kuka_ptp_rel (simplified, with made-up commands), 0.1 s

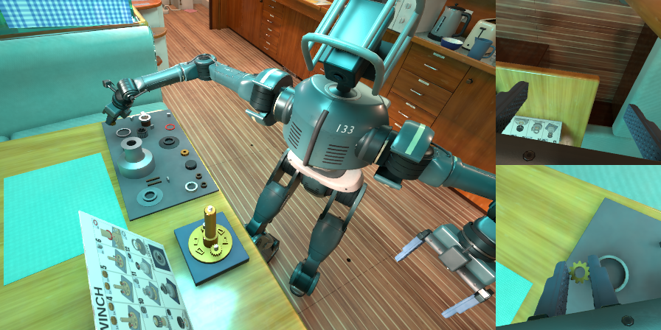R joints 104 103 -112 79 -122 60 60, 302 -787 103, 18 -56 -81, -95 -30 0, 23. L joints 90 100 -64 132 106 -89 4, 317 358 253, 29 -17 -94, 50 86 -1, 110. Torso joints 283. Base. Camera 751 174 772, -62 -39 -68, -60 80 9

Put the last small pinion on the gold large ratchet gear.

R: PTP_REL {A1 -0.30, A2 -1.76, A3 1.43, A4 3.01, A5 -0.78, A6 3.99, A7 3.98}
R: GRIP(0.0)
